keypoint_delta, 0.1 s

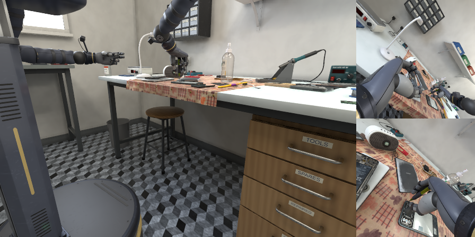R 4 40 998, 11 98 15, 66 -19 73, 23, tips 15 28 124, 24 66 125, 6 66 125, -10 40 66, -22 39 59. L -338 -49 1103, 95 0 -33, -33 0 -95, 35, tips 15 -22 124, 24 -72 125, 6 -72 125, -10 -40 66, -22 -39 59. Base. Camera 856, 0 29 96, 100 0 0

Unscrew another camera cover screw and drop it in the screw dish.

R494510506498501496524501476t500500500i500500500m500500500r500500500l500500500 L501501502502501504499501495t500500500i500500500m500500500r500500500l500500499 B500500500
